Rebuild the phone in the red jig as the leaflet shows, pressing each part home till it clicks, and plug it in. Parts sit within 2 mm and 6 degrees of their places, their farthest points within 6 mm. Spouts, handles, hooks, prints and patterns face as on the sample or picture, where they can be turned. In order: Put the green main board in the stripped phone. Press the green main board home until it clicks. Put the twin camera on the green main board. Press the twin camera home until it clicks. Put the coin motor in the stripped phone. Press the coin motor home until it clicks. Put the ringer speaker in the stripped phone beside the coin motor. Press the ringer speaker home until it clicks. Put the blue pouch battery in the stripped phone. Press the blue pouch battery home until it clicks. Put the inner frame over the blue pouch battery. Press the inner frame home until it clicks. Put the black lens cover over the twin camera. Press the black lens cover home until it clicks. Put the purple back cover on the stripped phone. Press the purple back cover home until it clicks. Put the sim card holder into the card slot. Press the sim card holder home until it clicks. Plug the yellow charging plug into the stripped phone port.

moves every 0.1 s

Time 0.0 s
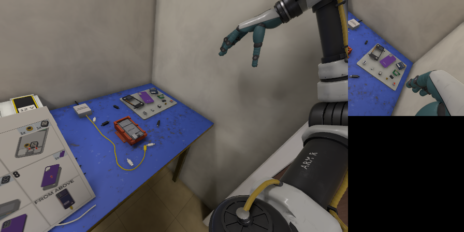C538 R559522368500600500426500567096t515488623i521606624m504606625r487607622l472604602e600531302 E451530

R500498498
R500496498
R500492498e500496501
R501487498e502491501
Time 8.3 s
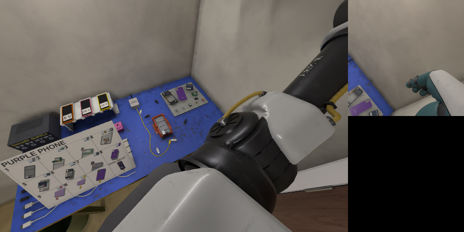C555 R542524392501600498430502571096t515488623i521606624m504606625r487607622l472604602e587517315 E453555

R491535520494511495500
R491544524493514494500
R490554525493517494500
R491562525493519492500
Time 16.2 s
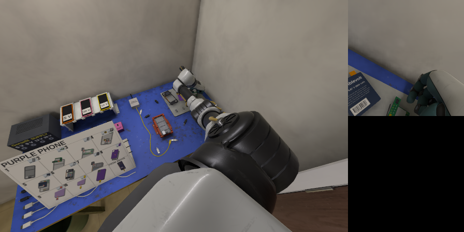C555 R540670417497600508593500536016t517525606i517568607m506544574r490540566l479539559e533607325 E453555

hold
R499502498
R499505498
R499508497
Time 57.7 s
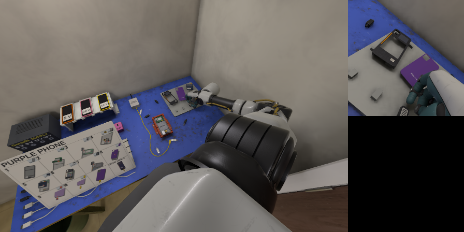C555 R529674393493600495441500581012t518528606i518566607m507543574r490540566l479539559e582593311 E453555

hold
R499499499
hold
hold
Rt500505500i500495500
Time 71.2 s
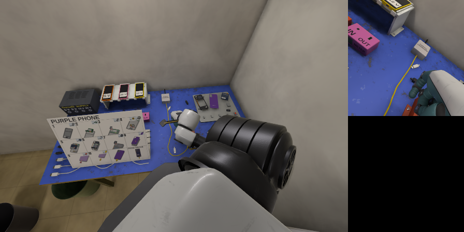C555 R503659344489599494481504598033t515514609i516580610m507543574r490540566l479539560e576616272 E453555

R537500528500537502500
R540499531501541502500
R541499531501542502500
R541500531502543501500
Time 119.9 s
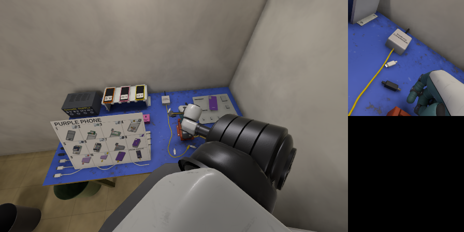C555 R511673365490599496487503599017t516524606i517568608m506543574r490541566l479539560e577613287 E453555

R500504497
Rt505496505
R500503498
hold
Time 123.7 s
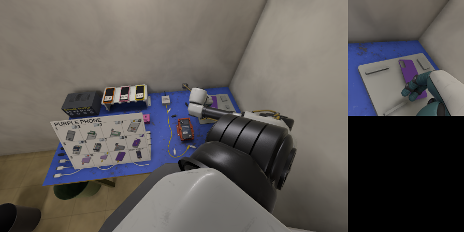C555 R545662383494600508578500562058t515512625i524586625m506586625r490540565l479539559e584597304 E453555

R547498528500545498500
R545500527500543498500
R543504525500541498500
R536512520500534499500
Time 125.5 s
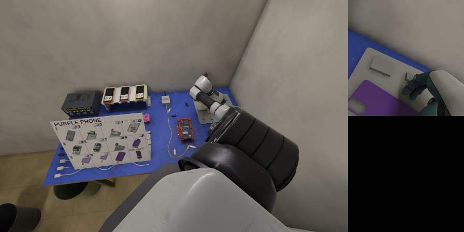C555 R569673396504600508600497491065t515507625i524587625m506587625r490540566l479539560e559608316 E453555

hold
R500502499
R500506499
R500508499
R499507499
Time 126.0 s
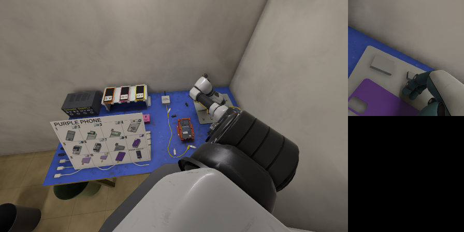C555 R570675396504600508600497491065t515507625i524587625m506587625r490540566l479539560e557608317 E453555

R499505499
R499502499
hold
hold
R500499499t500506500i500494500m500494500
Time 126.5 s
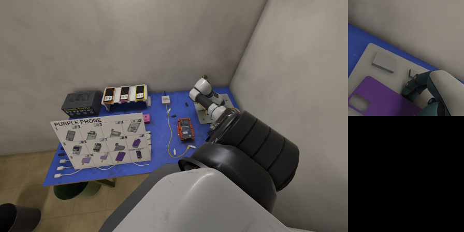C555 R570677397504600508600497491065t515507624i524587625m506587625r490540566l479539560e555609317 E453555

Rt500502500i500499500m500499500
Rt500507500i500497500m500497500r500500499l500500499
R500499499500500500500t500509500i500498500m500498500r500500497l501500497
Ri500497500
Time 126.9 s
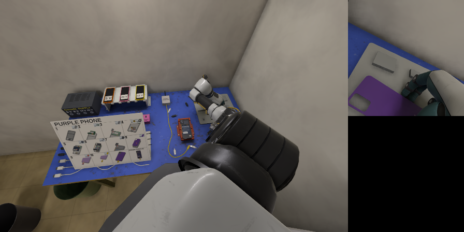C555 R570677397503600509600498491060t515509625i524584625m506584625r490540565l479539559e556609317 E453555

Rt501508500i500497500m500497500r500500497
R500499498t501507500i500497500m500496500r500500497l501500497
hold
Rt500507499i500497500r500500497
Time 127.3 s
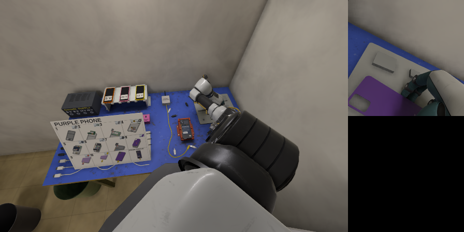C555 R570677397503600509600498491055t515512625i524582625m506583625r490540561l479539555e556609317 E453555

Rt500508499i500497500m500496500r500501497l500501498
hold
Ri500495500
R499497499
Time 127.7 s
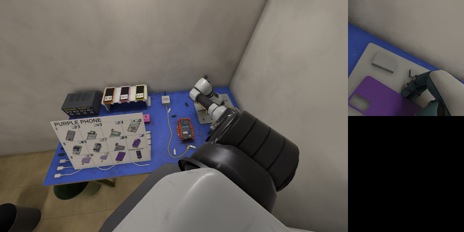C555 R570677397503600508600498491053t515514624i524582626m506582625r491541558l479540553e556609317 E453555

R499492499m500496499r499501499l500501499
R499484499
R499475499
R497469494
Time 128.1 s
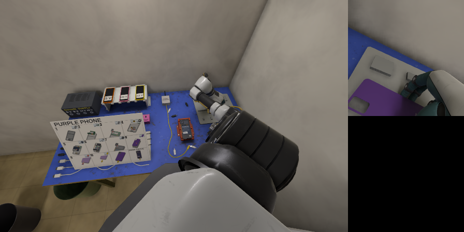C555 R569672396503600509600497491052t515514624i524581626m506581625r490542558l479541552e559607316 E453555

R494464488500499500500
R489467479500497500500
R484476470500495500500
R482487466500495501500
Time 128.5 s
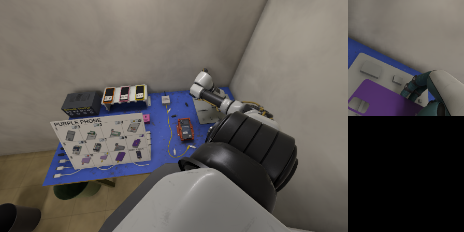C555 R566661389503599510600497494052t515514624i524581626m506581625r490542558l479541552e574599314 E453555

R483495469499496501500
R486498477499497501500t501507500i499495500m500496500
R490499485499498500500t500506500m500496500
R494499491i500497500m500496500
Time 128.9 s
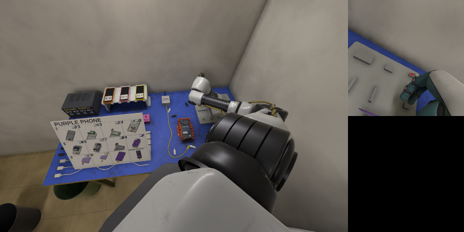C555 R560660380502600509600498499041t515520624i523576626m506577625r490542558l479541552e580595312 E453555

R497499496t499497501i501500500m500499501r500499505l500499504
hold
Ri500501500
Rt500498500r500500502l500500502
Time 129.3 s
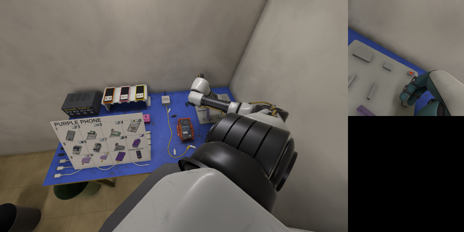C555 R560660379502600509600498499042t515519625i524576626m506576626r490541562l478540556e580595311 E453555

Rr500500502l500500502
Rr500500502
Rr500500502l500500502 B493503494
Rr500500502 B480508481
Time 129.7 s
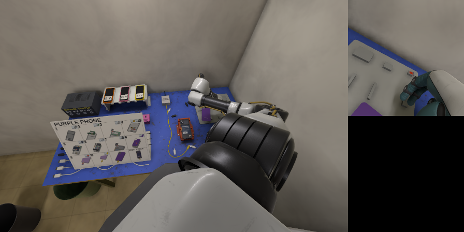C555 R560660378502600509600498499042t515518625i524576626m506576626r490541564l478540558e581595310 E453555

Rl501500501 B466514467
Rr500499501l501499501 B456519458
B452520456
B456518459
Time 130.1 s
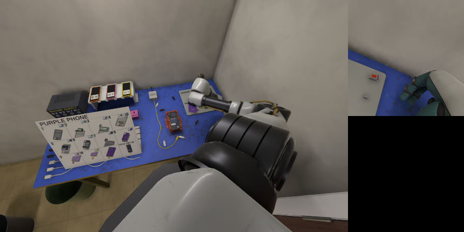C555 R560660378502600509600498499042t515518625i524576626m506576626r490540566l479539560e581594311 E453555

B469513470
B486507485
hold
hold
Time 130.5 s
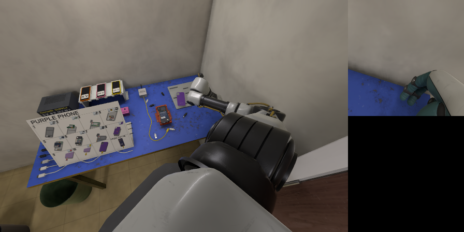C555 R559659381502600509600498500042t515518625i524576626m506576626r490540566l479539560e577597314 E453555

hold
hold
hold
hold
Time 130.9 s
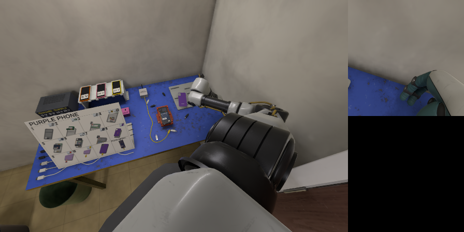C555 R560660379502600509600498499042t515518625i524576626m506576626r490540566l479539560e581595311 E453555

hold
hold
hold
hold
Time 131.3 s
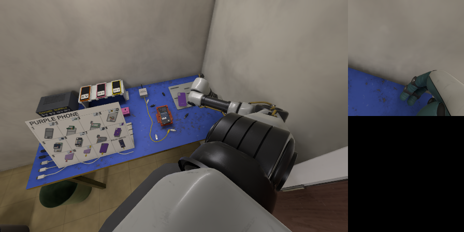C555 R560660379502600509600498499042t515518625i524576626m506576626r490540566l479539560e581595311 E453555

R494498500500499500500
R487498501500498500500
R477499503500497500500
R468500505500496500500
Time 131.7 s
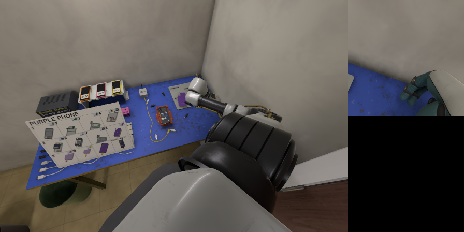C555 R557660379502600509600498501042t515518625i524576626m506576626r490540566l479539560e576601310 E453555

R458500507500495500500
R451500509500494500500
R446500509501493500500
R445500509501493500500
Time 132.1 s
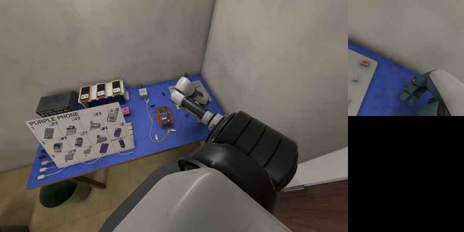C555 R537660383501600509600498510042t515518625i524576626m506576626r490540566l479539560e554616308 E453555

R445500509501493500500
R445500509500492500500
R445500503500493500500
R446501495501494500500
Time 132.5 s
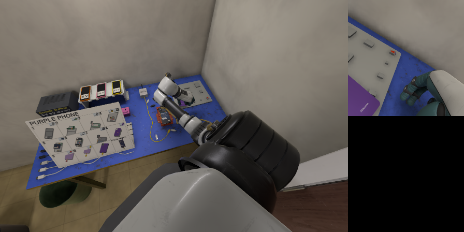C555 R515661386500600508598498520042t515518625i524576626m506576626r490540566l479539560e531621307 E453555

R449501483501495500500
R454501472501496500500
R459502466500498501500
R465504464500499501500
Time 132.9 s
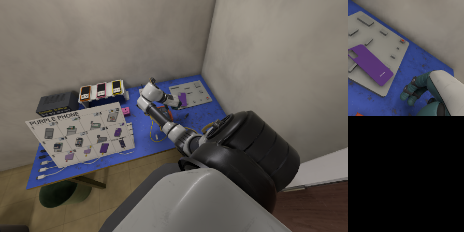C555 R498662379500600509597498525042t515518625i524576626m506576626r490540566l479539560e515624299 E453555

R473509470500499501500
R480514478
R489515487
R495513494
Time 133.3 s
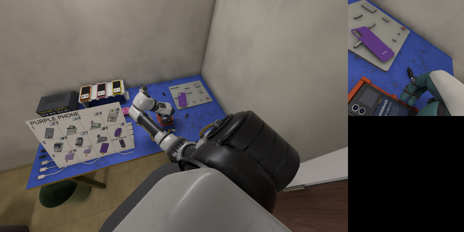C555 R488667368499600509597499526042t515518625i524576626m506576626r490540566l479539560e509626291 E453555

R499507498
hold
hold
R500493499t500489500i500511500m500512500
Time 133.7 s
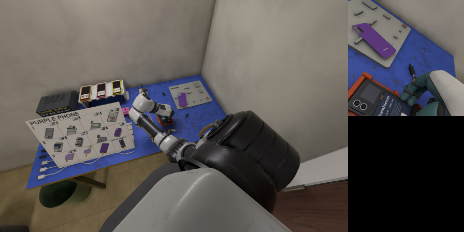C555 R487669368499600509597499526042t515518625i524576626m506576625r490540566l479539560e509626291 E453555

R500486499500499500500t500488500m500515500
R500474499500495500500m500511500
R500467499500490500500m500503500
R499468499499478499500m500499500
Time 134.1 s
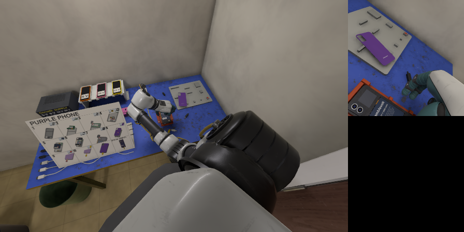C555 R487659368498600508594499535066t515507625i524586626m506588626r490540566l479539560e510626290 E453555

R498474499499466499500
R498481499499459499500m500499500
R498488499499457499500
R498493499499457499500
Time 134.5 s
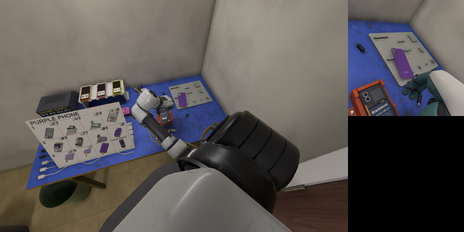C555 R486653368496600505566499575066t515506625i524586626m506587626r490540566l479539560e518629285 E453555

R497496499499456499500
R497498499499456498500
R497499499500456498500
R497499499500457498500
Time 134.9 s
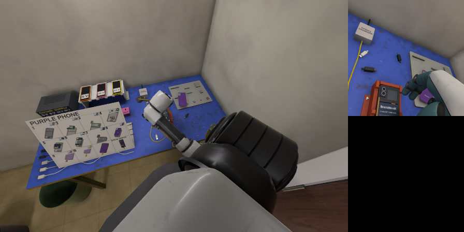C555 R485652368496600501511500599066t515506625i524586626m506587626r490540566l479539560e533630284 E453555

R497498499500457499500
R497498499500457499500
R497499499500459499500
R497499499501465499500
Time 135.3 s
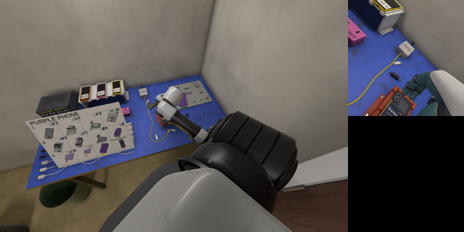C555 R484652367499600500448500585066t515506625i524586626m506587626r490540566l479539560e552624292 E453555

R497499499501472499500
R498499499500480499500
R498499499500487500500
R499499500500493500500
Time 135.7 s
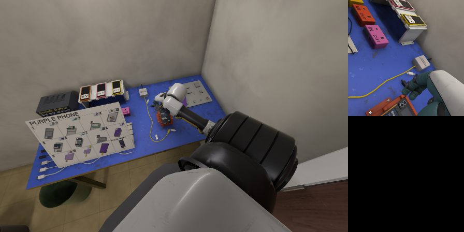C555 R483652367500600500427500569066t515506625i524586626m506587626r490540566l479539560e560619298 E453555

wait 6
R499499500
hold
hold
R499499499
hold
hold
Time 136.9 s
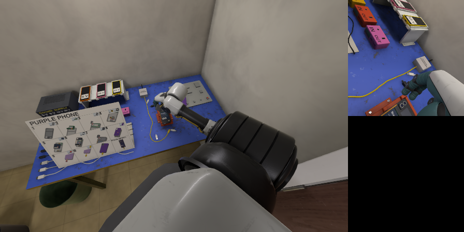C555 R484652367500600500427500568066t515506625i524586626m506587626r490540566l479539560e561618299 E453555

B506502498
B516504494
B527506489
B537508486
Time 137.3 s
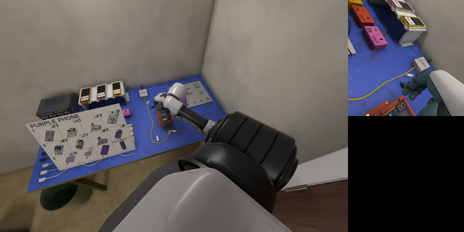C555 R482652368499600500427499568066t515506625i524586626m506587626r490540566l479539560e558618300 E453555

B544510484
B547511482
B545511482
B540510484
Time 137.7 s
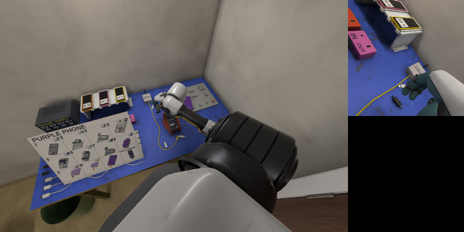C555 R484653367500600500427500568066t515506625i524586626m506587626r490540566l479539560e562618298 E453555

B533508487
B524505491
R502498498 B512503496
hold
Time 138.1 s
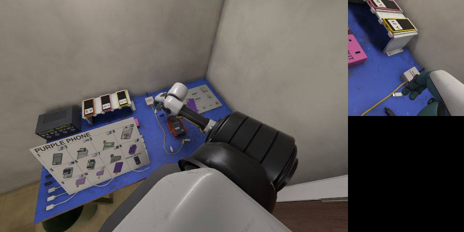C555 R485653367500600500427500568066t515506625i524586626m506587626r490540566l479539560e563617298 E453555

hold
hold
hold
hold
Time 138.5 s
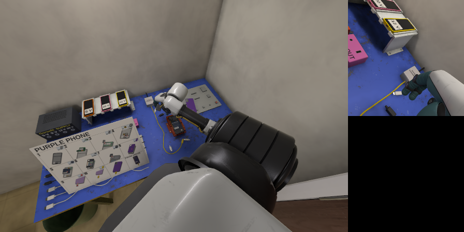C555 R483652367500600500427500568066t515506625i524586626m506587626r490540566l479539560e560618300 E453555

hold
hold
hold
hold
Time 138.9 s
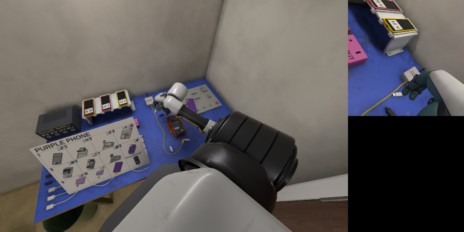C555 R484653367500600500427500568066t515506625i524586626m506587626r490540566l479539560e561618299 E453555

R503499501500505500500
R507500505500511500500
R512502510500519500500
R517503514500525500500
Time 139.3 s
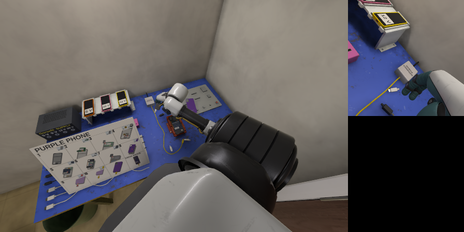C555 R486653369500600500434500575066t515506625i524586626m506587626r490540566l479539560e561618298 E453555

R523504518501533500500
R528505521501539500500
R530505523501543500500
R531505524501545499500
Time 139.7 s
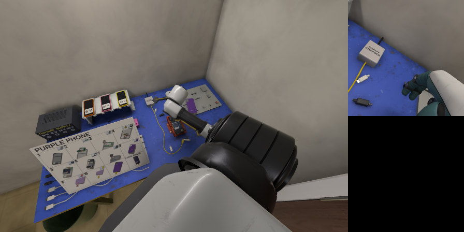C555 R497655378499600501483499598066t515506625i524586626m506587626r490540566l479539560e558620297 E453555

R531505525500546499500
R531505525500545499500
R531505525501545499500
R531505524501545499500
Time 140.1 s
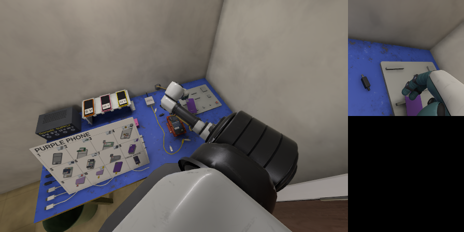C555 R510658388500600501544499590066t515506625i524586626m506587626r490540566l479539560e549621302 E453555

R531505524500545499500
R531505525500544499500
R530509524500543499500
R528513522501541499500
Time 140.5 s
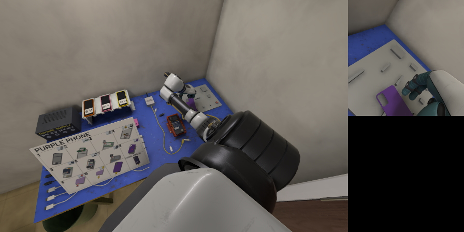C555 R521661397501600501584498555066t515506625i524586626m506587626r490540566l479539560e537617313 E453555

R522519517500533499500
R516524511500523499500
R509523505500513500500
R504516500
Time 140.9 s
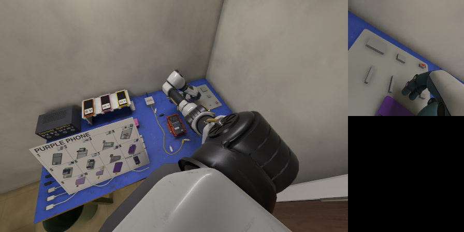C555 R530671403502600500599498514066t515506625i524586626m506587626r490540566l479539560e526611322 E453555

R501507498
hold
hold
hold
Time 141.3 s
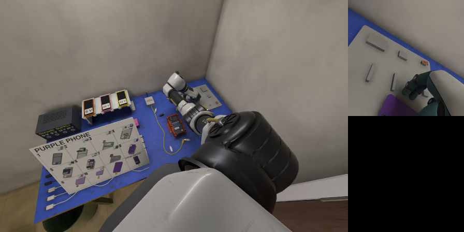C555 R530673404502600500599498514066t515506625i524586626m506587626r490540566l479539560e524610322 E453555

hold
hold
R500497499
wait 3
R500502499
R500506499501500499500
R500508499
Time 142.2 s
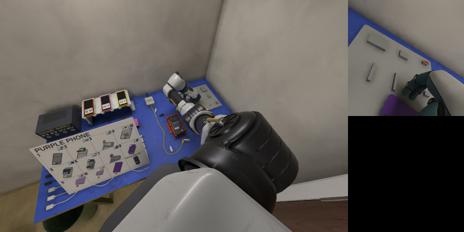C555 R530674404502600500599498514066t515506625i524586626m506587626r490540566l479539560e523610322 E453555

R500506499
R500504499
R500502498
R500500498
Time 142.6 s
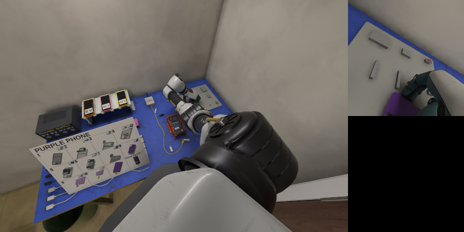C555 R530677404503600501599497514066t515506625i524586626m506587626r490540566l479539560e522610323 E453555

hold
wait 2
Rt500504500i500495500m500494500
Rt500510500i500489500m500488500
R500499499
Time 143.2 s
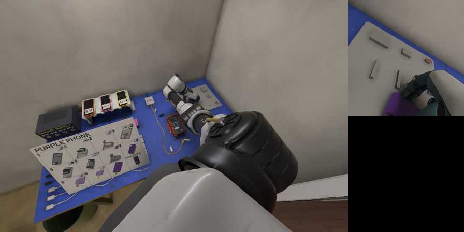C555 R530677404503600501599497514059t515508625i524582626m506582626r490540566l479539560e522610323 E453555

Rt500510500i500495500m500494500
Rt501501499i500500499m500499499
Rt501506500i500498500m500498499r500501498l500500498
Rm500497499r500500497l501500497
Rt501508500i500496500m500496499
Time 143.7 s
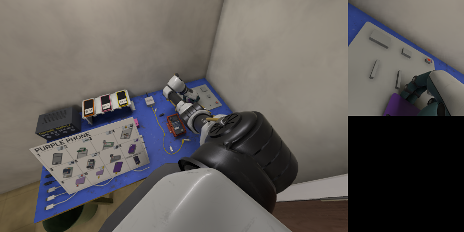C555 R530677404502600501599497514054t514509625i524578626m506578625r490540564l479539558e522609323 E453555

Rr500500497l501501497
Rt502508499m500496499r500500497
Rl500500498
Rr500500497l500500498
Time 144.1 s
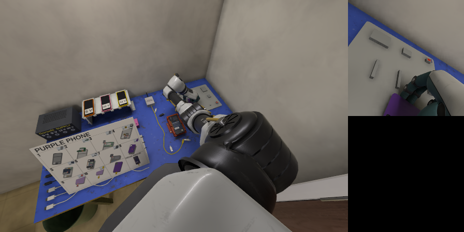C555 R530677404503600501599497514053t514509624i524577626m506578625r490540561l479540555e522609323 E453555

hold
hold
R500492498501501500500r500501499l500501499
R500485498
R499475496502499500500
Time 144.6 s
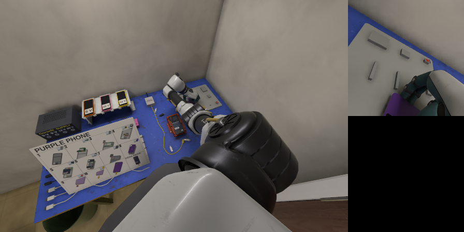C555 R530675404502600502599497513053t516510624i524577626m506578625r490541559l478541553e523610322 E453555

R496469492502498500500t500508500i499496499r500501499l500501499
R488468481501495500500
R481472470501492500500
R474483459501489499500
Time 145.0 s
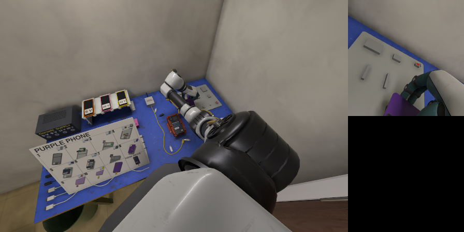C555 R526664398502600504598497520052t515510624i524577625m506578625r490541558l478541552e532616316 E453555

R470492454501488499500
R467499451500490500500
R467500451500492500500
R469501453500495500500
